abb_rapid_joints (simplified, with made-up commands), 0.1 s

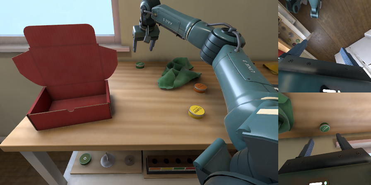R joints 104 49 -89 53 -103 80 -152, 641 -488 125, 43 -19 -88, 40 91 0, 75. L joints 6 120 28 123 -47 98 -138, 281 308 192, 0 0 -100, 0 100 0, 110. Torso joints 265. Base. Head -37 36. Camera 99 -53 349, 65 -49 -58, -60 -80 0
T_ROB_R: MoveAbsJ [103.8,49.1,-88.6,53.2,-102.6,80.0,-152.5], v10, fine, tool0;
T_ROB_R: g_MoveTo 75.0;
T_ROB_L: MoveAbsJ [5.7,119.7,27.6,122.5,-46.7,98.4,-138.1], v10, fine, tool0;
T_ROB_L: g_MoveTo 110.0;
Set_torso [264.9];
Set_base [0.0,0.0,0.0];
Set_head [-37.1,35.6];

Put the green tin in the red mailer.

T_ROB_R: MoveAbsJ [103.6,49.1,-88.6,53.2,-102.6,79.8,-152.5], v10, fine, tool0;
